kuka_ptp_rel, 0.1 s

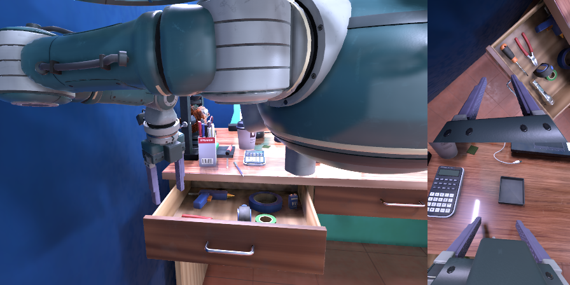R joints 10 43 -14 117 13 -97 66, 366 -361 167, 41 -41 -82, -71 -71 0, 80. L joints 88 45 -102 114 74 -68 -97, 353 127 192, 21 -12 -97, 15 -98 15, 56. Torso joints 468. Camera -183 372 451, 80 -55 -25, -58 -82 -3

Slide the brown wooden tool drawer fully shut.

R: PTP_REL {A1 2.48, A2 -3.41, A3 -1.05, A4 0.02, A5 1.81, A6 -4.83, A7 0.62}
